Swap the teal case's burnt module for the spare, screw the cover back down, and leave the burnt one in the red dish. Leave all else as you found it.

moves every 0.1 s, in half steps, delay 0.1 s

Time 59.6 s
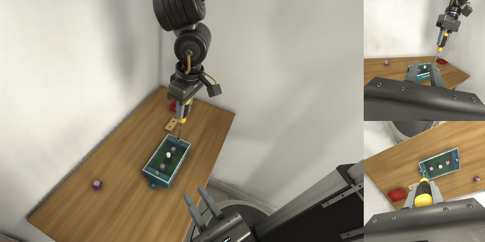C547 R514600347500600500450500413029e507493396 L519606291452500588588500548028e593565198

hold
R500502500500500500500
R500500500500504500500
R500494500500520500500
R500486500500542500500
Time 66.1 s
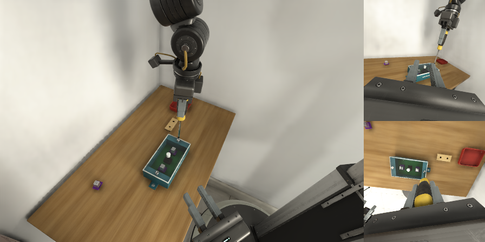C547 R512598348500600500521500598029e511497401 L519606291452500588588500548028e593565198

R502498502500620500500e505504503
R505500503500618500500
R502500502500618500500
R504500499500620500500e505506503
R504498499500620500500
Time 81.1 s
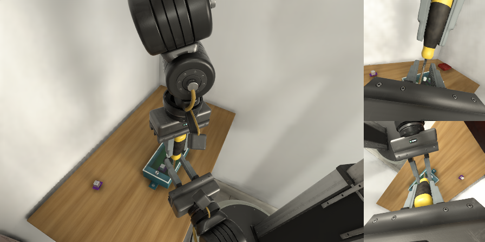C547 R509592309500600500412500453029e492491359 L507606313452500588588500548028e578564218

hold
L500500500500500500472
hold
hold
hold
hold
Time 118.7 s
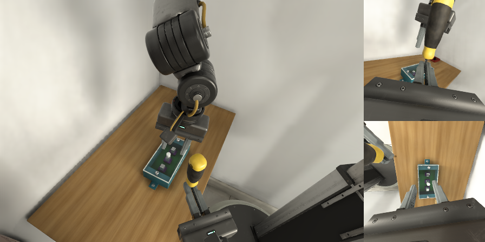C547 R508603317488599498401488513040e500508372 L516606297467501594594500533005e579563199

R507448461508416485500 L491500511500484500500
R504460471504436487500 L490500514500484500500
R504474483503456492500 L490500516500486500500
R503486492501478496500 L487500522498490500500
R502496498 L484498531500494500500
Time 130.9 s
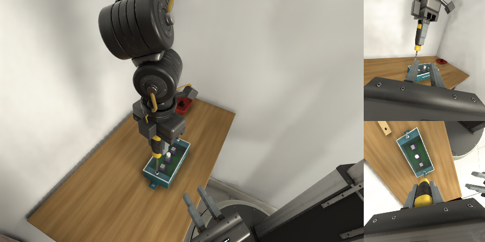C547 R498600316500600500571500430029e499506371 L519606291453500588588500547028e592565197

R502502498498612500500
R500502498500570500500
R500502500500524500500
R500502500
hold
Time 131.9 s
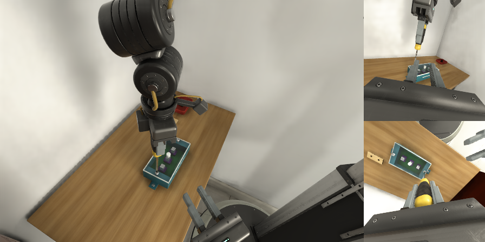C547 R498598315500600500537500407029e499506371 L519606291453500588588500547028e592565197

R498498502500384500500
R497498505500382500500
R496498503500380500500
R498500502500382500500
R498500498500380500500
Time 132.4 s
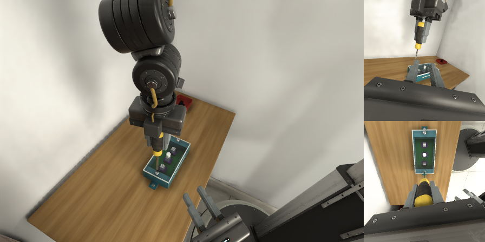C547 R497598316500600500599500489029e497500370 L519606291453500588588500547028e592565197

R498500498502380500500
R496498499500382502500e490476485
R496498499500382500500
R498498498500380500500
R500500498500380500500
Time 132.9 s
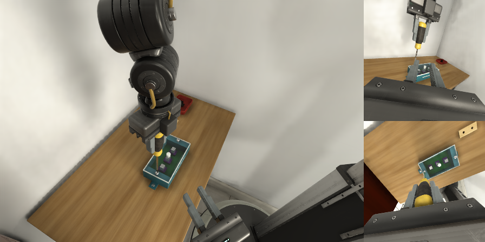C547 R496598316500600500553500585029e494495367 L519606291453500588588500547028e592565197

R500500498500382500500e492476483
R499498496500382500500
R499498496500380500500
R501500496500380500500
R502500498500380500500e500500498
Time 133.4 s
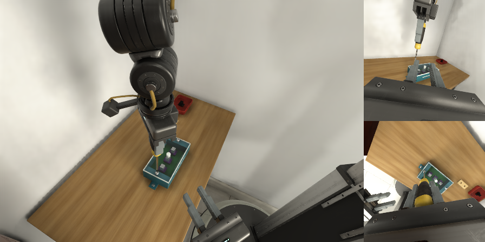C547 R496598315500600500448500585029e492489362 L519606291453500588588500547028e592565197

R502498498500380500500
R504500499500380500500e501504504
R502500498500382500500
R504508499500400500500e502510502
R502512500500430500500e507524507
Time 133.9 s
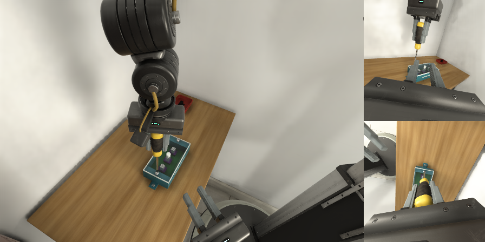C547 R497598314500600500400500493029e492489361 L519606291453500588588500547028e592565197

R500512502500504500500e508526511
R498504502500578500500
R496502503500614500500
R498502502500620500500
R498502502500620500500
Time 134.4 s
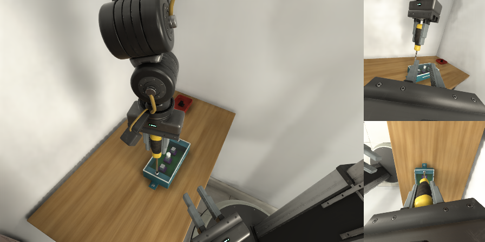C547 R496600315500600500405500533029e494494364 L519606291453500588588500547028e592565197

R499502504500620500500
R499502504500620500500
R501502504500622500500e508516511
R501502504500622500500e505510505
R503502504500622500500
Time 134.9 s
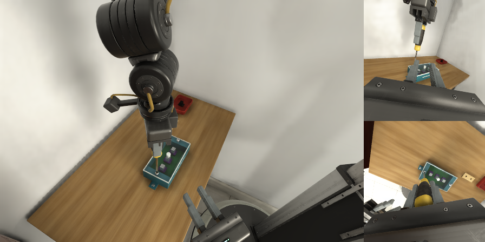C547 R496600315500600500488500599029e496501369 L519606291453500588588500547028e592565197

R502502502500620500500
R502502502500620500500e509520507
R502502502500620500500
R504502501500620500500
R504502501500622500500e505510505
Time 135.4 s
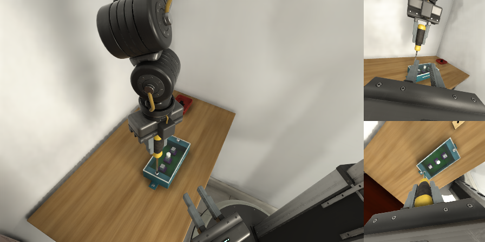C547 R497600316500600500584500554029e499505371 L519606291453500588588500547028e592565197

R504502501500620500500e500500500
R504502499500620500500
R504502497500622500500e498496498
R502502498500622500500
R502502498500620500500e502506500
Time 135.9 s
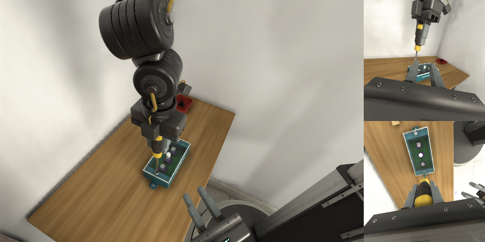C547 R498600316500600500585500448029e499507371 L519606291453500588588500547028e592565197

R502502498498620500500e504508501
R502500498498608500500
R500494498500552500500
R500486500500484500500
R500486502500428500500e490476499
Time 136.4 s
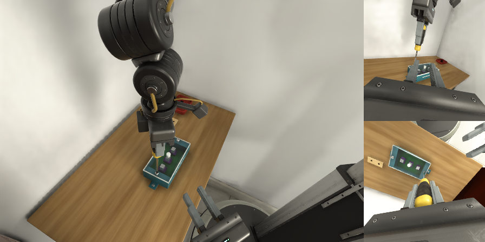C547 R498599315500600500525500403029e500508371 L519606291453500588588500547028e592565197

R500494502500396500500e490476497
R498498502500384500500
R498500502500382500500
R496500503500380500500e491480493
R498500502502382500500
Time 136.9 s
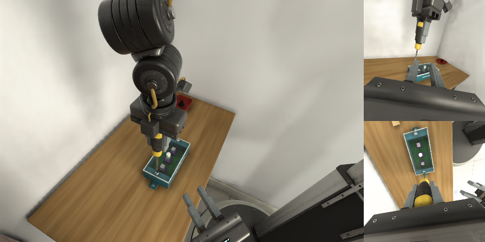C547 R497598316500600500595500467029e498503371 L519606291453500588588500547028e592565197

R496498501500382500500
R498498498500380500500e490476489
R496498499500380500500
R498498498500382500500
R498500498500380500500e490478487
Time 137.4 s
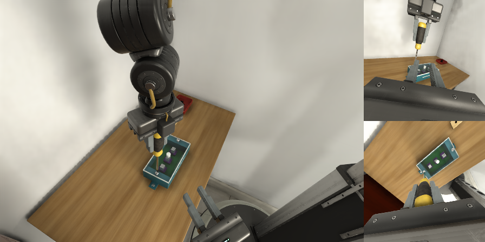C547 R497598316500600500571500570029e495497368 L519606291453500588588500547028e592564197

R500500498500378500500
R499498496500380500500
R499498496500382500500e491476479
R499498496500380500500
R499498496500380500500
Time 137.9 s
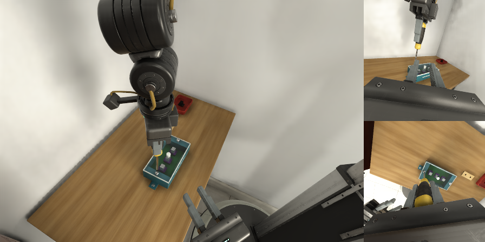C547 R496598315500600500468500595029e493492364 L519606291453500588588500547028e592565197

R502500498500380500500e497494494
R502500500500382500500
R504500497500380500500e500502502
R502498498500388500500
R502500500500432500500
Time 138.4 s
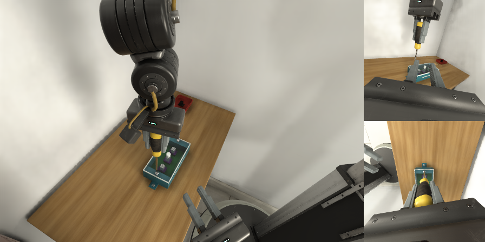C547 R497598315500600500401500513029e492489361 L519606291453500588588500547028e592565197

R500498498500474500500
hold
hold
R502508502500470500500e503512508
R502516502500452500500e505522509
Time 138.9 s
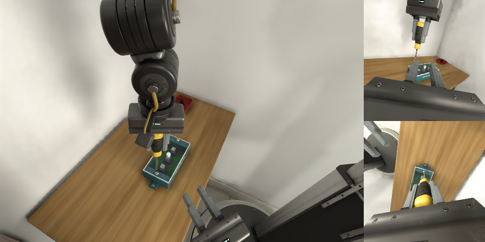C547 R497598314500600500401500489029e492488361 L519606291453500588588500547028e592565197

R500512500500508500500e508526511
R498504500500580500500e508524515
R498502500500612500500
R496502503500620500500
R498502502500622500500
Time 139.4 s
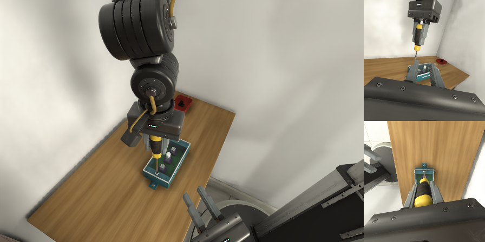C547 R496600314500600500405500532029e494495364 L519606291453500588588500547028e592565197

R499502504498622500500
R501502504500622502500
R501502504500620500500e510520511
R501502504500622500500e505508507
R501502504500622500500
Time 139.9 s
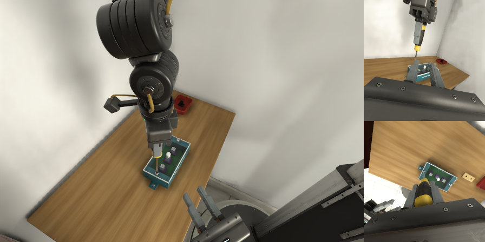C547 R496600315500600500488500599029e496501368 L519606291453500588588500547028e592565197

R503502504500620500500
R503502504500618500500e509520509
R502502502500620500500
R504502501500620500500
R504502501500618500500e507514505
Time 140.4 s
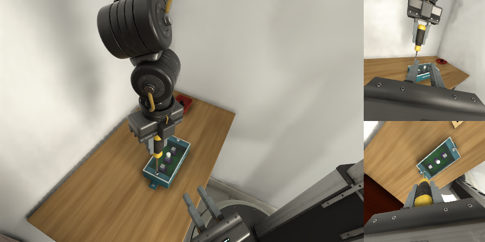C547 R497600316500600500585500553029e499505371 L519606291453500588588500547028e592565197

R504502499500620500500e502506502
R504502499500620498500e497496496
R504502497500618498500
R504502497500618500500e497498496
R502502498500618500500e495494497
